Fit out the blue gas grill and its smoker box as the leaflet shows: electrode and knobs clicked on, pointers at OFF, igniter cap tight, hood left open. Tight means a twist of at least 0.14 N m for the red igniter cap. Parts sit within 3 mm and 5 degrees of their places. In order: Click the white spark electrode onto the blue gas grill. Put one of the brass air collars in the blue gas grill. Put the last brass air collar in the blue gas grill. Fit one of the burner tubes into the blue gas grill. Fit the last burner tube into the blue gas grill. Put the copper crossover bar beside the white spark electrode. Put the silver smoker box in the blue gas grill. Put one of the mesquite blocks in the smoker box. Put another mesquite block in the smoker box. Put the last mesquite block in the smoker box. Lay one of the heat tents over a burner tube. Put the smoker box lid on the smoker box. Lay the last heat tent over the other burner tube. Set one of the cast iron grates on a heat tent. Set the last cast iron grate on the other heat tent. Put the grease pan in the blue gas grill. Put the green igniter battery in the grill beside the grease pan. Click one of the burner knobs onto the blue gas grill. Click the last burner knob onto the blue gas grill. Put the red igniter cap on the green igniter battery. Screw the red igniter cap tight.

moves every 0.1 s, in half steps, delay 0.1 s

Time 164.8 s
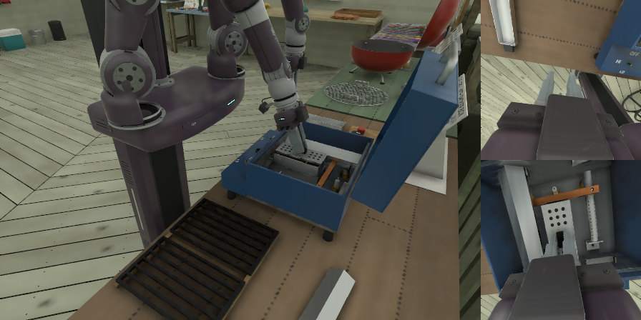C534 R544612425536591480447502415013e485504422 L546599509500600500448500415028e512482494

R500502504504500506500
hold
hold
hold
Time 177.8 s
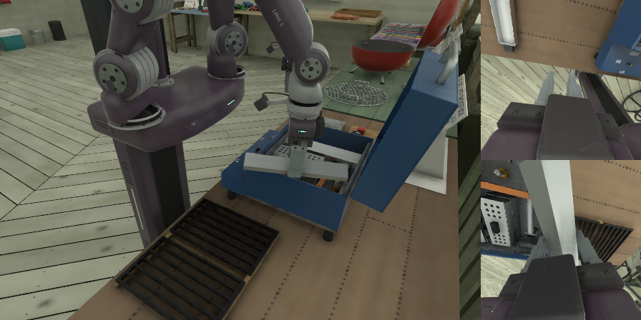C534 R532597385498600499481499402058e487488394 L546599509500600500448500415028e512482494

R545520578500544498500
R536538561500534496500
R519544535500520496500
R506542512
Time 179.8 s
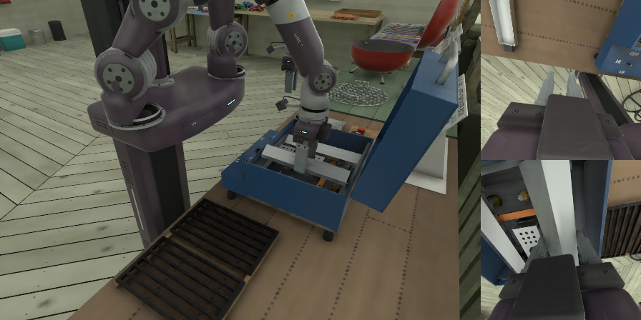C534 R542609403500600500448500415058e498499403 L546599509500600500448500415028e512482494

R492504494500500498500
hold
hold
hold
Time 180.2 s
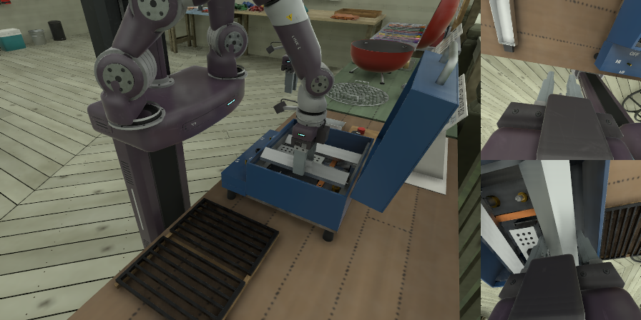C534 R541611402501600500448500415058e498499403 L546599509500600500448500415028e512482494

hold
R498498500500498498500
R498500500
R496508500496500502500
R496520498492500504500
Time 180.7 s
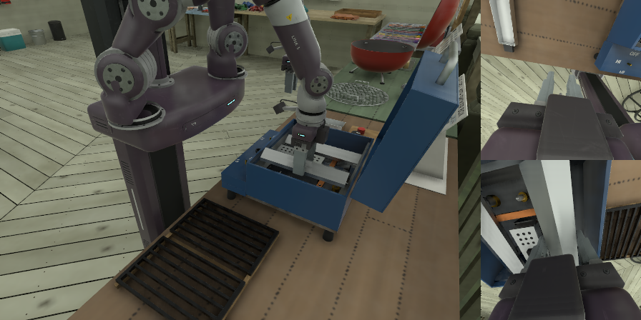C534 R541611402502600499448500414058e498499403 L546599509500600500448500415028e512482494

R496526498490500504500
R498524496492500504500
R496516498494500504500
R496506500
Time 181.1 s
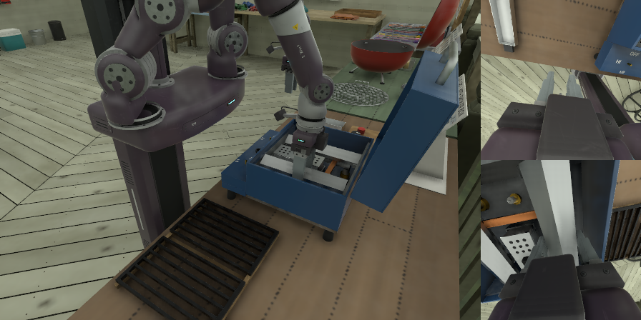C534 R541617402498600493448493415058e501503405 L546599509500600500448500415028e512482494

R498502500
R498502500
R500502502
R502500506
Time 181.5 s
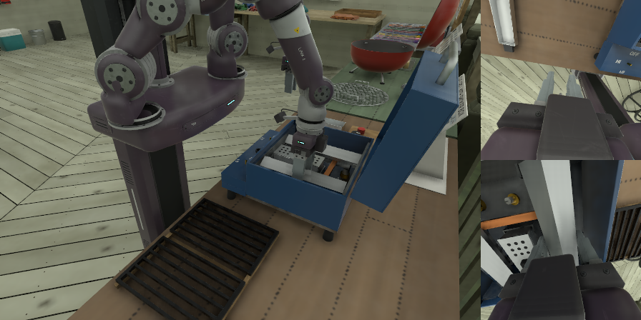C534 R541618402498600492448492415058e502505405 L546599509500600500448500415028e512482494

R502498504504500498500
R500498500508500494500
R498500500510498492500
R498500500510500494500
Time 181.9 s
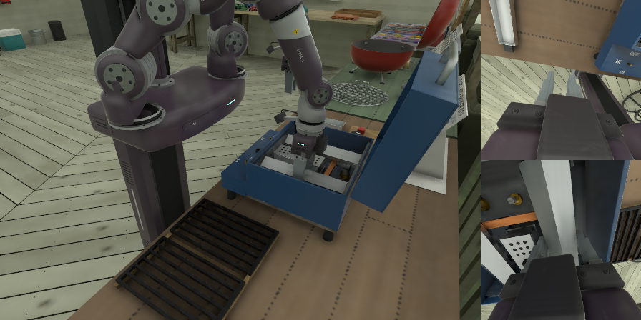C534 R542619403501600497448498414058e502504404 L546599509500600500448500415028e512482494

R498502500506500496500
R496502500
R496502498
R496500498
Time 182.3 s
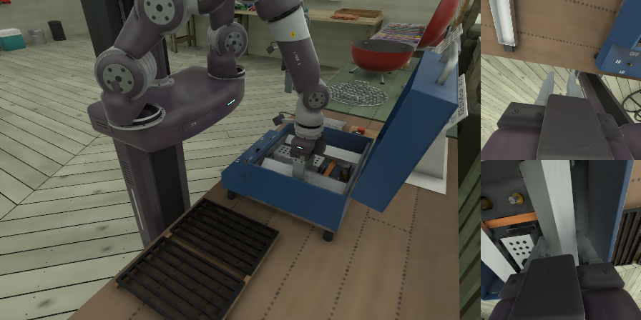C534 R542619403502600500448501414058e502505403 L546599509500600500448500415028e512482494

R496500498
hold
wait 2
R498502498500500500510
hold
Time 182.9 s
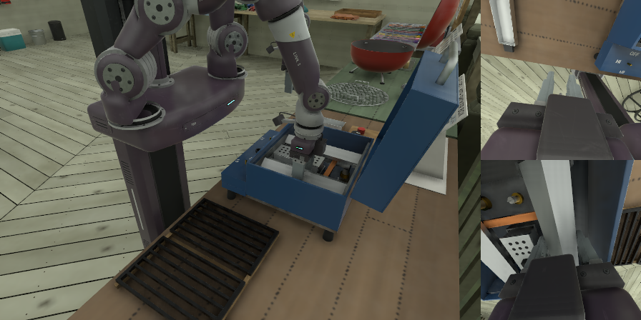C534 R542619402502600500448501415058e502505403 L546599509500600500448500415028e512482494

hold
hold
hold
hold
R498486500
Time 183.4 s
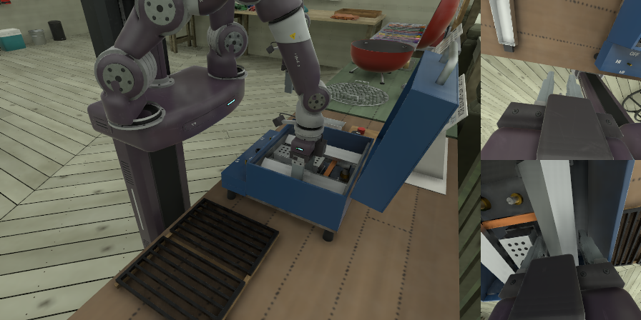C534 R542620402502600500448501415068e502505403 L546599509500600500448500415028e512482494

R498476500
R498466500
R494454496
R481438481
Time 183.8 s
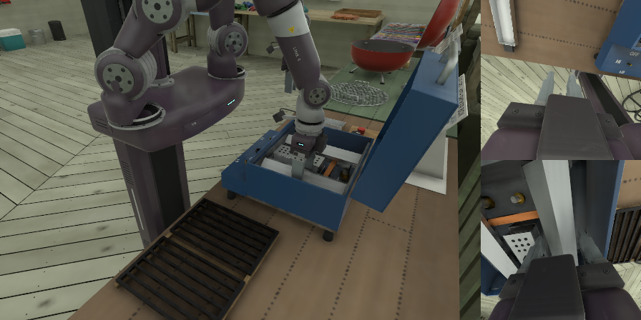C534 R542616402502600500448501415068e500502403 L546599509500600500448500415028e512482494

R463430461
R446450438500500500500
R433480422
R429500414
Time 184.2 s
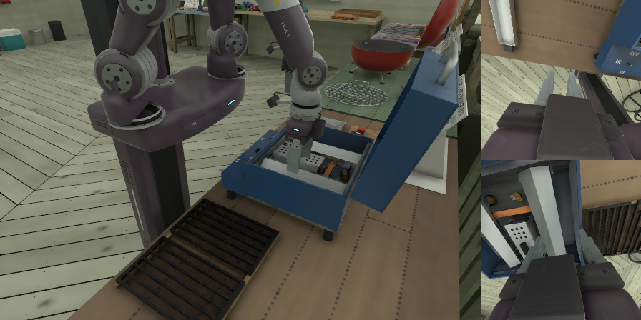C534 R535603395503600500448502414068e491492398 L546599509500600500448500415028e512482494

R427506411
R427508413
R427508413
R427508413
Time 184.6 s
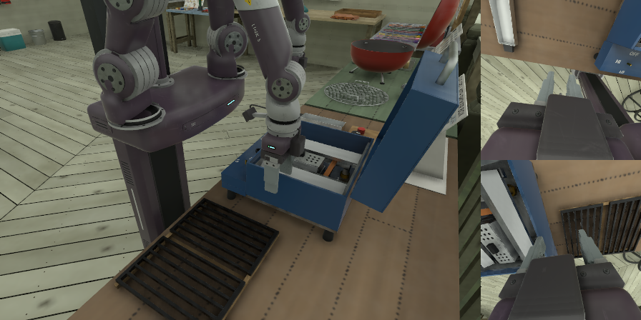C534 R520604376503600501448502414068e484488388 L546599509500600500448500415028e513482494

R427508413
R427510415
R427514415
R429522418
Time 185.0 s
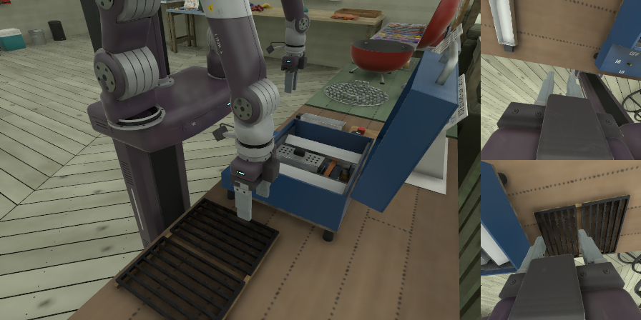C534 R503607355502600501448502414068e475489373 L546599509500600500448500415028e513482494

R431534424498500500500
R442554442
R457566463
R475558481
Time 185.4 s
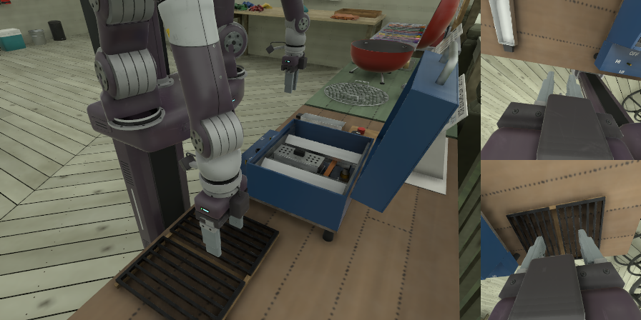C534 R491614342503600501449502414068e472493363 L545599509500600500448500415028e513482494

R486542494
R492522500
hold
hold
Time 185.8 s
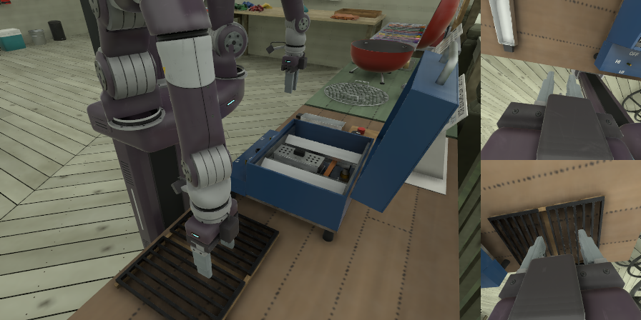C534 R488623339502600500449501414068e473500357 L546599509500600500448500415028e512482494

hold
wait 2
R500500500
R500500502
hold
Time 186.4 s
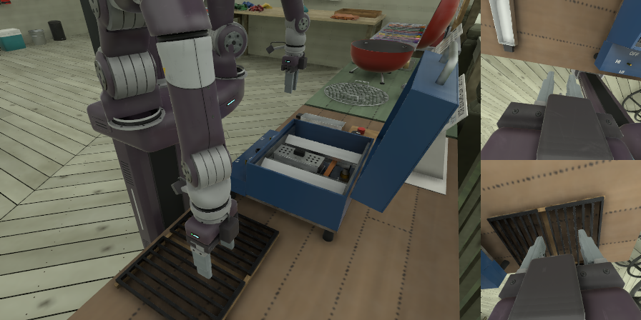C534 R488623339502600500448501414068e473501357 L545599509500600500448500415028e513482494

hold
R500498500
hold
B499504500
B497514500
B493528500
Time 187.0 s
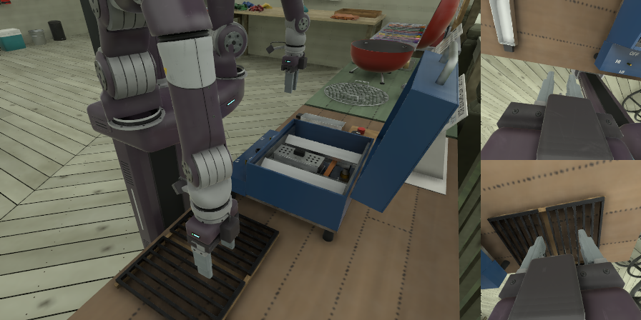C534 R488624340502600500448501414068e474501358 L546599509500600500448500415028e513482494

B490541501
B488551501
B486556501
B486555500
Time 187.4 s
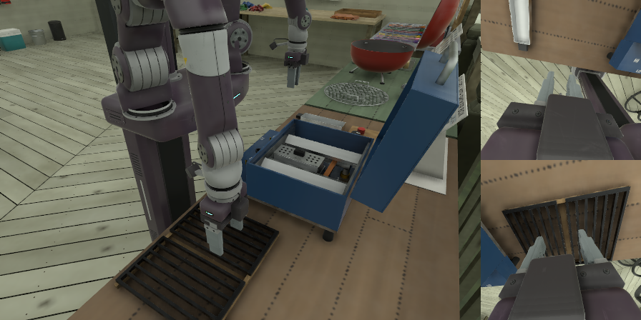C534 R493623356502600500449501414068e479500374 L551599525500600500448500415028e518482510

B488549500
B491540501
B493527501
B497512500
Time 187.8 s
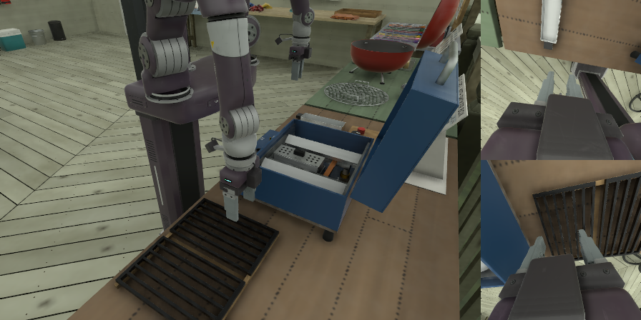C534 R501623377502600499449501414068e486501394 L557599547500600500448499415028e524482531

hold
hold
hold
hold
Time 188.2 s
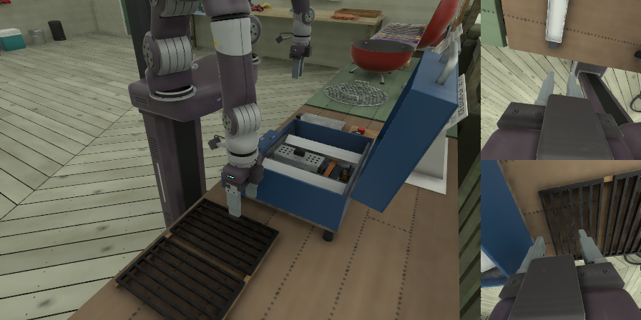C534 R501624379502600500449501414068e487501397 L558599549500600500448500415028e525482534

hold
hold
hold
hold
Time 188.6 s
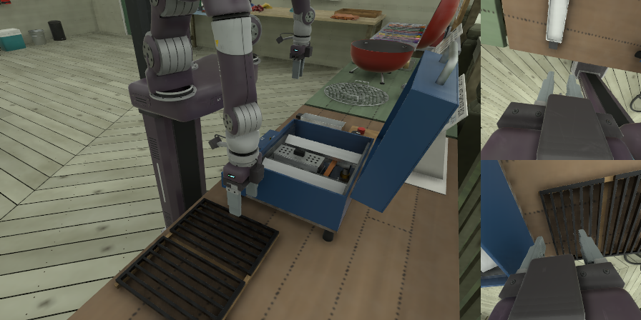C534 R501623380502600500449501414068e487501397 L558599549500600500448500415028e525482534

hold
R482508497
R464520495500500502500
R448532492500502502500
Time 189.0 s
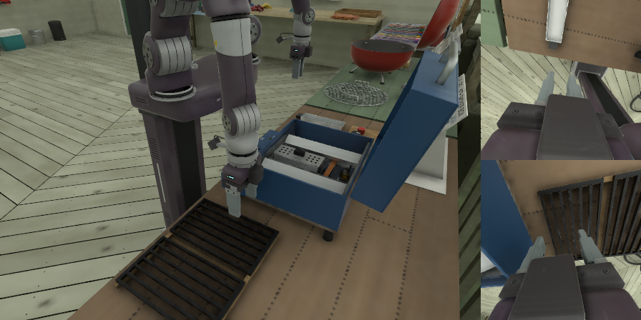C534 R500624379502600500449501414068e486501396 L558599549500600500448500415028e525482534

R442540490500502502500
R452540490500502502500
R470536495
R486528500
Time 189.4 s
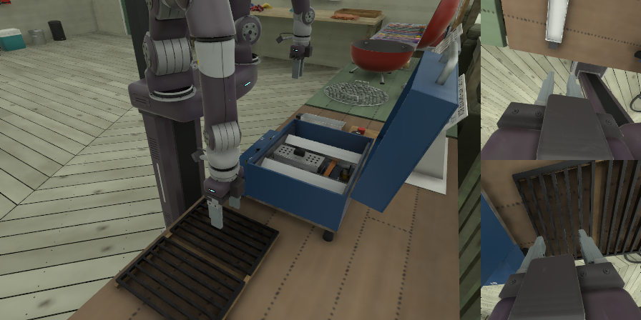C534 R490632377501600500448501415068e482507390 L558599549500600500448500415028e525482534

R494520502
R498510502
hold
hold
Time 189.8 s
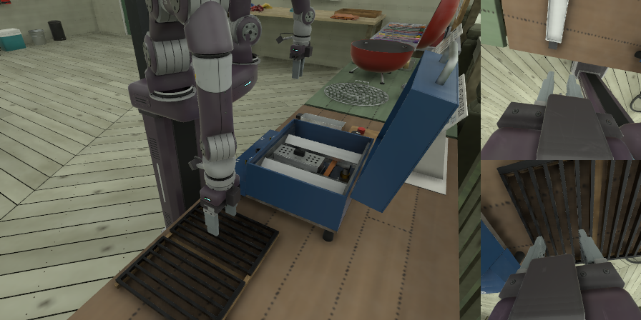C534 R488637377500600500448501415068e482512387 L558599549500600500448500415028e525482534

hold
hold
R500512502500500502493
R500528502
R502536502
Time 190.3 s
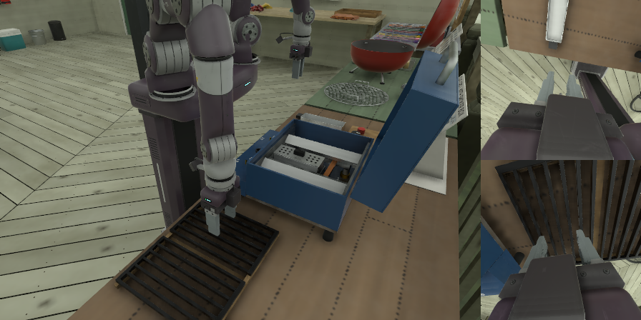C534 R488639377500600501448500415061e483512387 L558599549500600500448500415028e525482534

R500534502e515532478 Le498500500
R498528502e511528482
R498522502e506522490
R500512502e502514496
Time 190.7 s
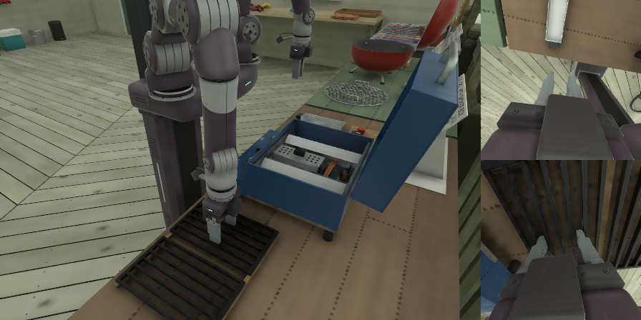C534 R488646377499600501448500415061e486519383 L558599549500600500448500415028e525483534

Re500504498
hold
hold
hold
R498498500500500500460
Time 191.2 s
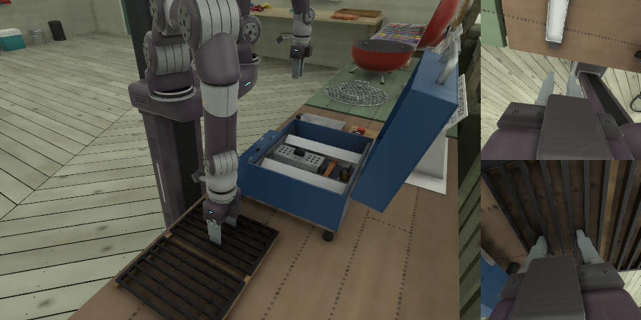C534 R488647377500600500448500415061e486521382 L558599549500600500448500415028e525483534

R498498500500500500460
R498500502500500500460
R498500502500500498490
R498500502500500498490
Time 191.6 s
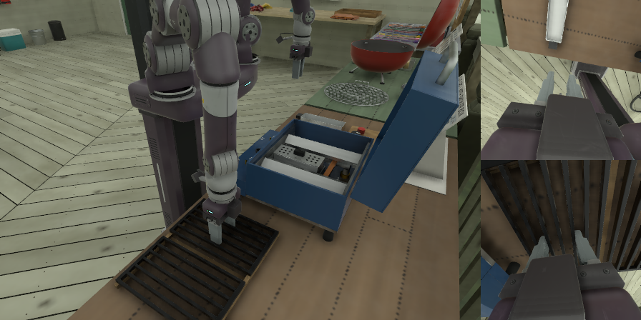C534 R488647377500600500448500415054e486521382 L558599549500600500448500415028e525483534

R498500500500500500490
hold
hold
hold
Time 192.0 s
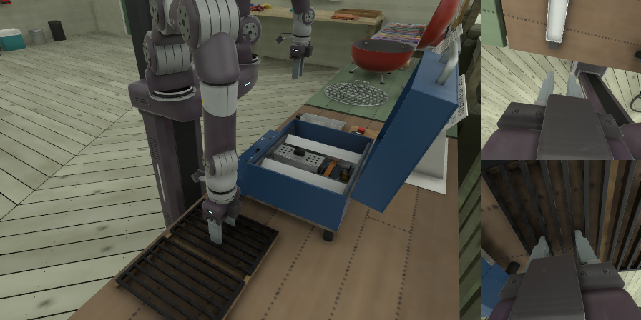C534 R488647377500600500448500415054e486521382 L558599549500600500448500415028e525483534

hold
hold
R500480502
R500456500
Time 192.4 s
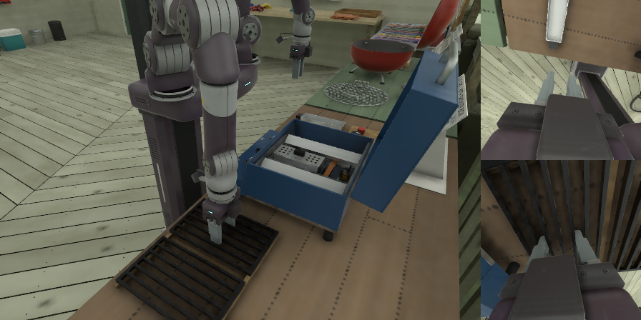C534 R488647377500600500448500415054e486521382 L558599549500600500448500415028e525483534

R500426498e481432535 Le502500500
R500400500e472418549
R502388504e468408557
R508388504e472408559
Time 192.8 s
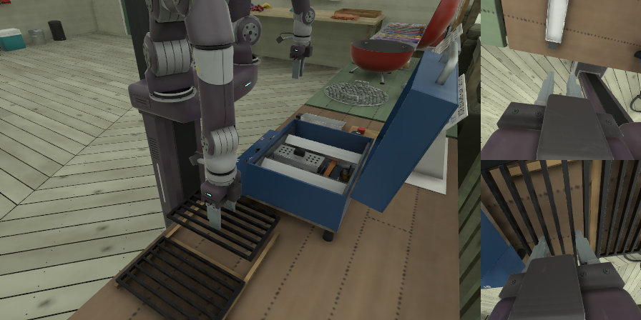C534 R488631377499600500448500415054e482508389 L558599549500600500448500415028e525482534

R520394511
R533400521
R549412536
R562424546
